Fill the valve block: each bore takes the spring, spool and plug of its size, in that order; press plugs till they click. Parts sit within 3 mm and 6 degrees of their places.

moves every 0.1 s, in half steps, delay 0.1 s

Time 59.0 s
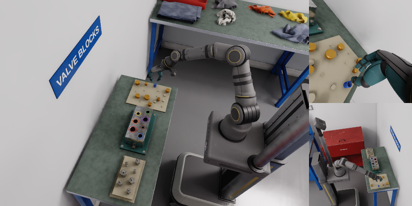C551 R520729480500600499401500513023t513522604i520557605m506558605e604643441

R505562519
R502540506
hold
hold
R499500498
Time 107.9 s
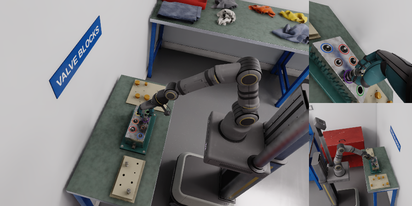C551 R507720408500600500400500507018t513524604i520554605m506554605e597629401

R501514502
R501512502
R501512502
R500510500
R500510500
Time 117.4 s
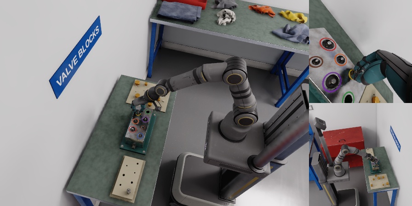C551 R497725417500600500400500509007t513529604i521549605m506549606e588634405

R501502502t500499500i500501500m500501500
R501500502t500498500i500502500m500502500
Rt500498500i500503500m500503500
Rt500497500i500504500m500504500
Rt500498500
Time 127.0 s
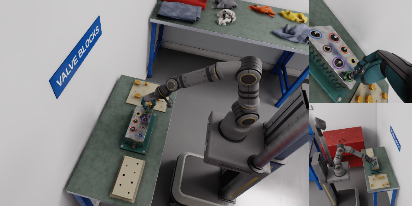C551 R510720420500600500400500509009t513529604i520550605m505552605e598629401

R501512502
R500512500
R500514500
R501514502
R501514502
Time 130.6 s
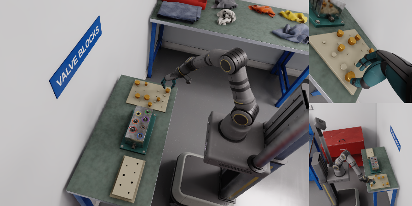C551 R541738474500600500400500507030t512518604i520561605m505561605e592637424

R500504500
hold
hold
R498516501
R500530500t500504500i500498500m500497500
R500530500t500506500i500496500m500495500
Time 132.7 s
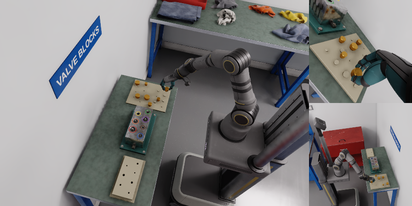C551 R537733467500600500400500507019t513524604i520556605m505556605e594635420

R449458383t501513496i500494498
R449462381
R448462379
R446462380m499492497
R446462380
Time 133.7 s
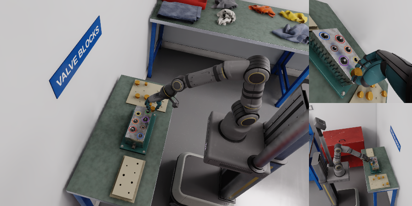C551 R515716415500600500400500507019t513524604i521555605m505555605e605627401

R446478378
R446488380
R451510391
R460530407
R475544440
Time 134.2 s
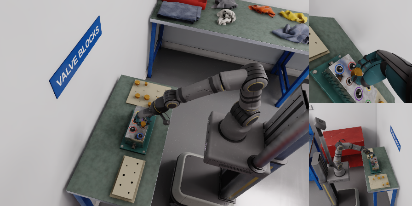C551 R504714389500600500400500507019t513524604i521555605m505555605e600629392

R488548472
R496534495
R500518500
hold
R501500502
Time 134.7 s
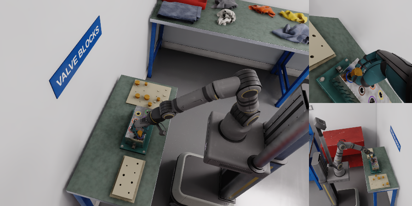C551 R501721383500600500400500507019t513524604i521555605m505555605e594632387

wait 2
R501502504
R503504503
R503508503
R501512504
R501514502
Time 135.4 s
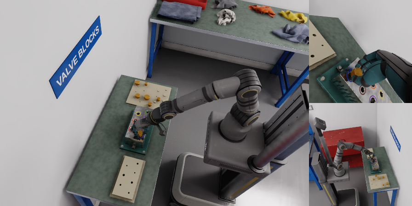C551 R502722383500600500400500507019t513524604i521555605m505555605e593632387

R499514502
R501512502
R501510502
R501506502
hold
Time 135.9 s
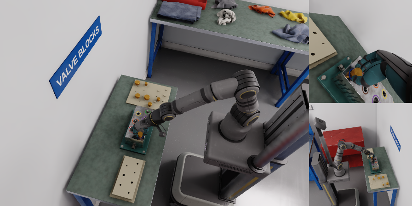C551 R502725384500600500400500507019t513524604i521555605m505555605e592633387

hold
Rt500510498i499496499m500494498
R500500500t500503499i500499499m500498499
Rt500499500i500501500m500501500
Rt500499500
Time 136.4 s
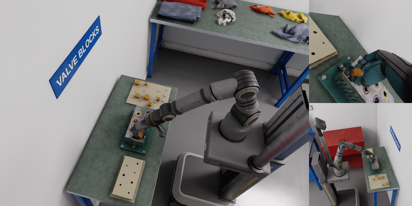C551 R502726384500600500400500507020t512523605i521556605m505556605e592633387

R499500502t500499500i500502500m500502500
Rt500498500i500503500m500503500
Rt500497500i500504500m500504500
Ri500502500m500503500
Rt500498500
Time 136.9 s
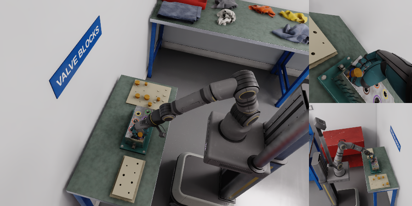C551 R501726384500600500400500507027t512520605i521559605m505560605e592633387

Rt500498500
Ri499501501
Rm501500500
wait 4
R501500504
hold
hold
hold
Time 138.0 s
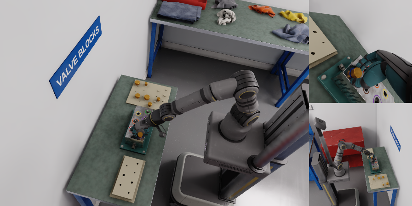C551 R502726384500600500400500507030t512518605i520561606m506561605e592633387

R501480502
R500462506t501498500i500502500m500502500
R501446527500506500500t501496500i500504500m500504500
R505446555500514500500
R509464585500520500500
R511488607500526500500t500499500e508494514
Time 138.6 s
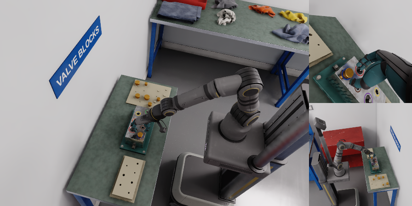C551 R502718388500600500401500510036t513515605i520564606m506564605e595631389

R512508619499528498500
R511516623500530500500
R512520625502530499500
R512522625502530499500
R511522623500530500500
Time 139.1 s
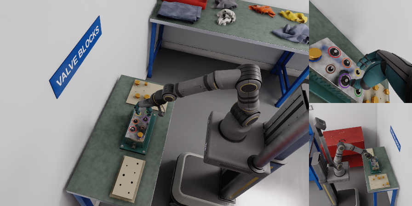C551 R504719412500600500405500530038t513514604i520565606m506565605e595630393

R511522623500530500500
R511524623500530500500
R511524622500528500500
R511528622500528500500
R512532617502528499500
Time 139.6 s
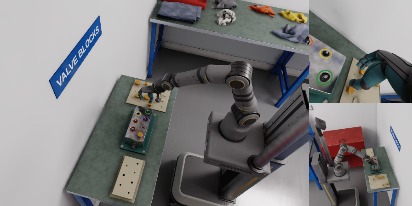C551 R507724439500600499414500551038t513514605i520565606m506565605e589633399

R510548597502524499500
R508562573500518500500
R505564542
R501556520
R502536506
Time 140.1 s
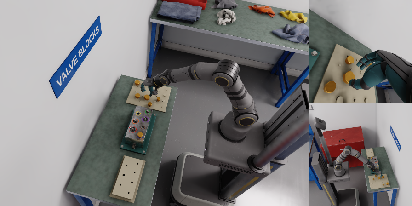C551 R509735458500600499423501564038t513514604i520565606m506565605e580639407

hold
hold
hold
hold
hold
R500514500
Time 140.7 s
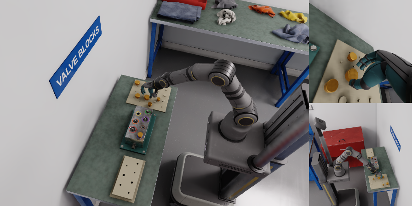C551 R509739459500600499423500564038t513514605i520565606m506565605e579641409

R500528500t500503500i500496500m500497500
R500528500t500505500i500494500m500495500
R501518502t500505500i500494500m500494500
R500508500t500505500i500494500m500494500
Rt500499500i500498500m500494500
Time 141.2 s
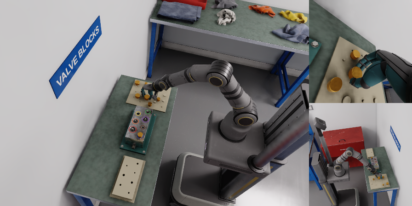C551 R509743459500600499423500564030t513518605i520560606m506560606e577643410

R500504500t500503499i500497499m500498499
R500504500t500509498i499495498m500497498
Rt501515496i499493498m499495497
Rt501515497
R500498500
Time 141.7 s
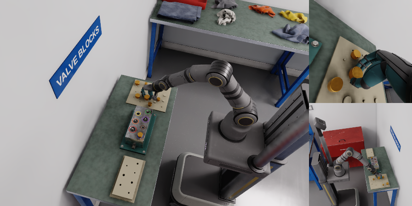C551 R509744459500600499423500564027t513519604i520558605m505558605e577643410

R500492500
R499474498t501513497
R498452492
R492432469500494500500
R484424442500486500500
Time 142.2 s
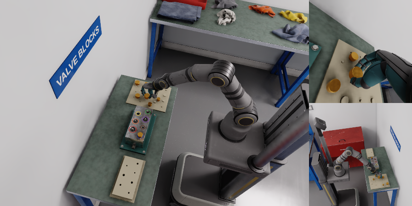C551 R509739458500600499423500564027t513519604i520558605m505558605e578642409

R477424417500480500500
R475428401500476500500
R473432393500474500500
R472436390500474500500
R471444386500472500500
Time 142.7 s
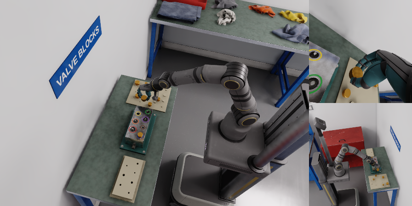C551 R504723438500600500414500551027t513519604i520558605m505558605e586635399

R470450384500472500500
R469460380500472500500
R468466378500472500500
R468476376500470500500
R468484378500470500500
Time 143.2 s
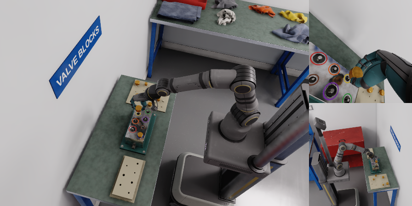C551 R497713412500600500405500532027t513519604i520558605m505558605e592632392

R473510393498474499500
R477534415498480501500
R486548450498488501500
R494550477
R499536496
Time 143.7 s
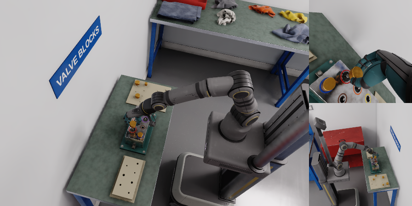C551 R492718393500600500401500516027t513519604i520558605m505558605e588635388

hold
hold
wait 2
R501500502
R501504502
R501508502
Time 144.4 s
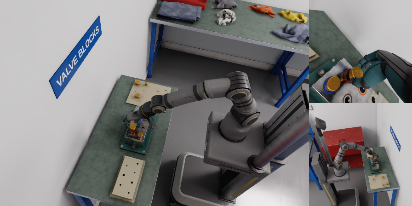C551 R492722392500600500401500516027t513519604i520558605m505558605e586636387

R499512502
R498512501
R500514500
R500510500
R501508502
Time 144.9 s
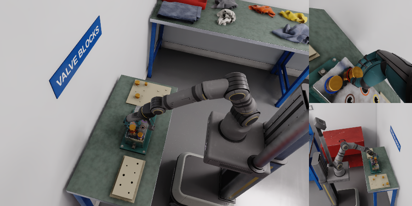C551 R492724392500600500401500516027t513519604i520558605m505558605e585637387

hold
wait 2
R501500502
Rt500507499i499496500m500497500
Rt500499500i500499500m500499500
Ri500501500m500501500
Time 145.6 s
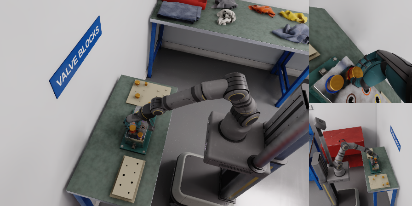C551 R492725392500600500401500516027t513519604i520558605m505559605e585637387

Rt500499500i500502500m500502500
Rt500499500i500503500m500503500
Rt500498500i500503500m500503500
Rt500497500
Ri500503500m500502500
hold
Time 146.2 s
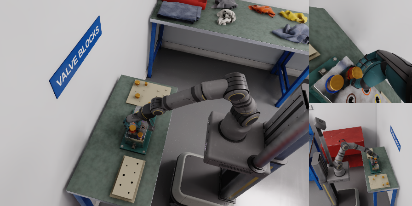C551 R492725392500600500401500516035t512515604i520562606m505563605e585637387

hold
Rm500501500
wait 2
R501478502
R500458508t500503500i500496500m501497500
R505442532500498500500t500505500i500494500m501495500
R509442564t500505500i500494500m500495500
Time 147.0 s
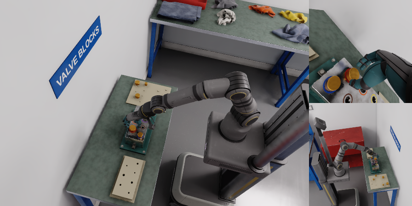C551 R492721393500600500401500516035t513515604i520563606m505563605e586636388

R516460597500498500500t500505500i500496500m500495500
R521482621500498500500t500501500m500499500e513488555
R522498633500496500500t501506499i500496499m500497499
R523504637t500501500i500499500m500499500
R523506637500496500500t500505499i500497499m500497499
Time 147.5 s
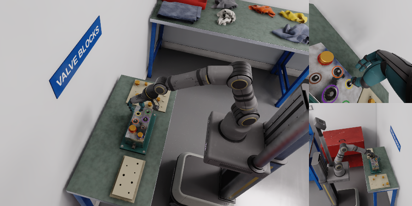C551 R495715415500600500401500514023t513522604i520556605m505557605e590633398

R523506637500496500500t500499500i500501500m500500501
R524508639500496500500
R522508639500496500500
R523514637500496500500
R523516637500496500500
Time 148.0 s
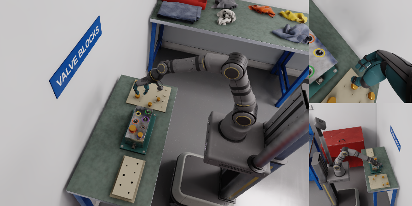C551 R500717445500600500401500511023t513522604i520556605m506557606e589635412

R523522635
R523526635500496500500
R522536631
R522546625
R517564599502498501500
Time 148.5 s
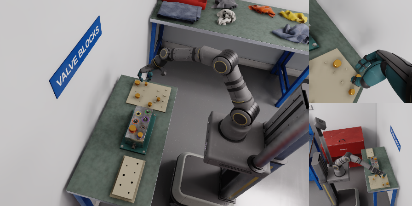C551 R505723474500600499400500508023t513522604i520557605m506557606e586643428

R511578572
R506576538e484546533
R502564516500500500500
R501540504
hold
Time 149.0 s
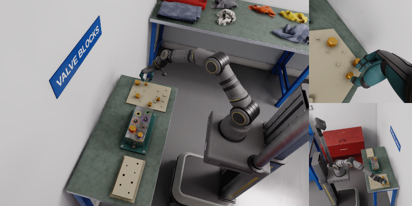C551 R507738486500600500400500507023t513522604i520557605m506557606e583654439

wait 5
R499498498
hold
hold
hold
R499516498
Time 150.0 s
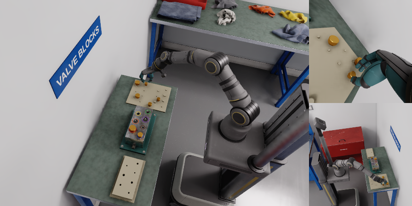C551 R507739486500600500400500507023t513522604i520557605m506557606e583655439

R499530498t500502500i500498500m500496499
R499530498t500504500i500496500m500494499
R498518501i500495500
Rt500503500i500495500m500495500
R501504502t500503500i500495500m500496500
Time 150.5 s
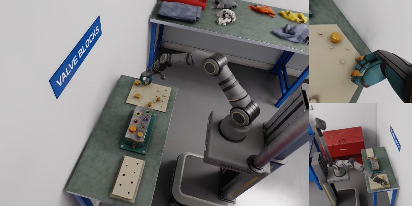C551 R507743486500600500400500507016t513524604i520553605m506552605e582657440

Rt500498500i500495500m500501500
R500504500t499500500i500499500m500499500
Rt500505499i499498499m500497499
R500500500t501511497i499497498m500495498
R500496500t501509498i499498499
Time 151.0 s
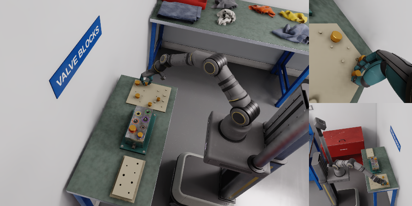C551 R507744486500600500400500507014t513524604i520550605m506551605e582658440

R500490500t501509498i500497499
R501472498
R501454489m499495498
R500440463500504500500i499496499
R496438433500506500500
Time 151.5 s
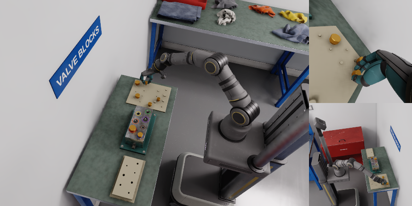C551 R507740485500600500400500507012t513526604i520550605m506551605e583655439

R496442404500510500500t500510497i499495498m500494498
R496452389500510500500t500511496i499494498m500493497
R496458381500512500500t501513496
R496460379499512498500
R497460376499512498500
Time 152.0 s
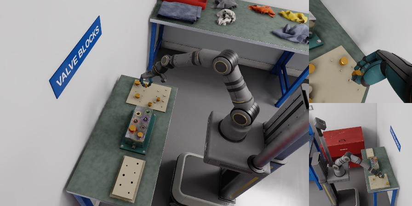C551 R506729466500600500401500514011t513526604i520549605m505550605e587641426

R498460378500512500500
R498460378500512500500
R496462379500512500500
R496462379498512499500
R496462379498512501500
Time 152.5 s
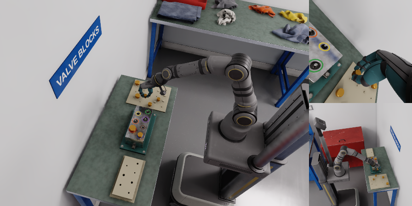C551 R506720439500600501403500523011t513527604i520549605m505550605e592632407

R495462377498512501500
R495466375500512500500
R496472372499514498500
R495482377500514500500
R496510393500512500500
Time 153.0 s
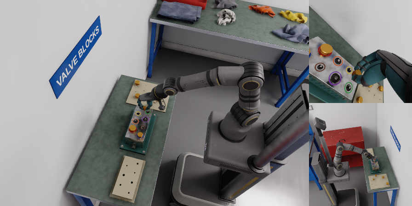C551 R505713412500600500405500532011t513527604i520549605m505550605e599629393

R496538418500508500500
R499554451
R500552477
R500536494
hold
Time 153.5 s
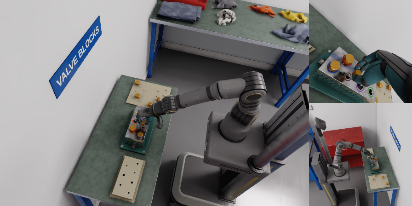C551 R504719396500600500407500537011t513527604i520549605m505550605e597632383

hold
hold
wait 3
R499498504
hold
hold
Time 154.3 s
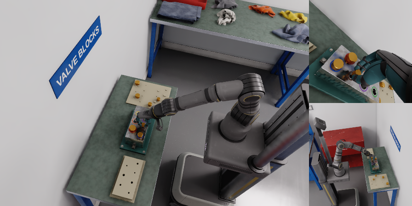C551 R504721396500600500407500537011t513527604i520549605m505550605e596632383

R501500502
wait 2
R501502502
R499504502
R499508502
R498510501
R500512500
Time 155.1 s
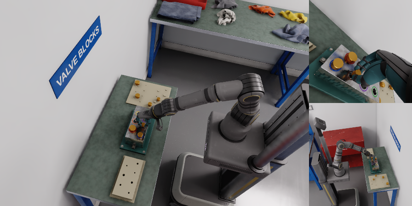C551 R504722396500600500407500537011t513527604i520549605m505550605e595633383

R501514502
R501512502
R499510502
R499506502
R501504502
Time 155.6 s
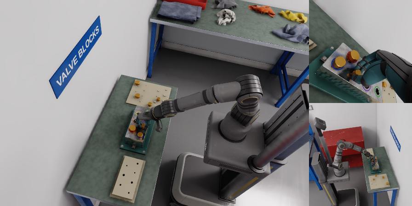C551 R504725396500600500407500537011t513527604i520549605m505550605e594633382

R501502502t500512496
hold
Rt500506498i499497499m500496498
Rt501500500i500499500m500499500
Rt500499500i500501500m500501500
